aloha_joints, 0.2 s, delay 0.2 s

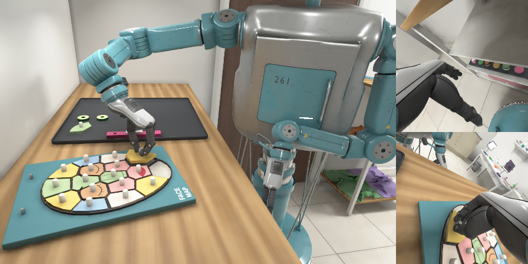R joints 60 73 -57 93 114 -71 -73, 452 -359 852, 0 -1 -100, 12 99 -1, 4, tips 15 35 124, 24 54 126, 6 55 125. L joints 16 10 -75 109 -20 -93 73, 267 -21 654, -14 0 -99, -99 0 14, 96, tips 15 12 123, 21 -106 124, 4 -106 125. Torso joints 241. Base. Camera 975 -53 1181, -87 -26 -42, -31 95 6
[0.278, 0.171, -1.305, 1.899, -0.352, -1.619, 1.275, 1.00, 0.015, 0.012, 0.123, 0.021, -0.106, 0.124, 0.004, -0.106, 0.125, 1.054, 1.272, -0.995, 1.631, 1.982, -1.240, -1.271, 0.04, 0.015, 0.035, 0.124, 0.024, 0.054, 0.126, 0.006, 0.055, 0.125, 0.241, 0.000, 0.000, 0.000]

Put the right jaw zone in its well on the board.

[0.278, 0.172, -1.305, 1.899, -0.352, -1.619, 1.275, 1.00, 0.015, 0.012, 0.123, 0.021, -0.106, 0.124, 0.004, -0.106, 0.125, 1.039, 1.270, -0.999, 1.629, 1.978, -1.217, -1.271, 0.00, 0.016, 0.041, 0.123, 0.023, 0.051, 0.124, 0.006, 0.054, 0.124, 0.241, 0.000, 0.000, 0.000]
